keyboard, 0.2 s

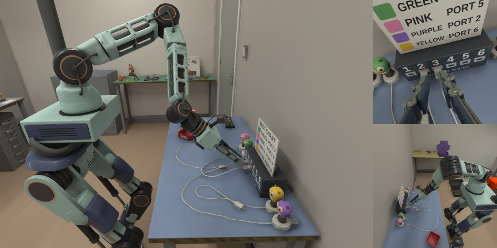R 174 421 608, 73 68 2, 4 -1 -100, 23. Camera 497, -1 42 91, 100 3 0

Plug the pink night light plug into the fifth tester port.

> a33 r12 w15 z6
